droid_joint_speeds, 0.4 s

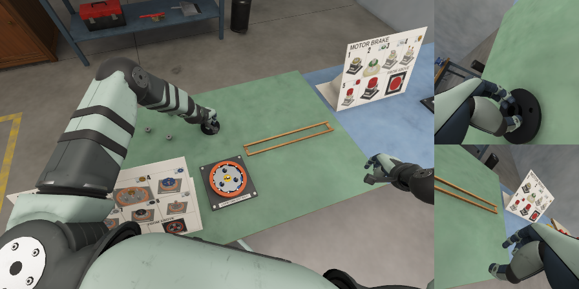R joints 148 31 -26 128 -10 24 -33, 422 -382 172, 1 0 -100, 98 -18 1, 20, tips 12 16 104, 13 62 105, 5 36 62, -8 34 55. L joints 99 9 20 79 6 13 -26, 599 145 26, -1 0 -100, -97 22 1, 21, tips 13 -22 104, 21 -55 105, 5 -56 105, -8 -34 53. Torso joints 800. Base. Head 12 60. Camera 121 13 716, 49 10 -87, 21 -98 0

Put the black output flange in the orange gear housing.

[0.00, 0.00, 0.00, 0.00, 0.00, 0.00, 0.00, 0.74, 0.000, 0.000, 0.000, 0.000, 0.000, 0.000, 0.000, 0.000, 0.000, 0.000, 0.000, 0.000, 0.43, -0.11, 0.33, 0.79, 0.90, 0.43, 0.99, 0.93, 0.000, 0.000, 0.000, -0.002, 0.004, 0.000, 0.000, 0.005, 0.000, 0.000, 0.000, -0.007, 0.000, 0.000, 0.000, 0.000, 0.00, 0.00]
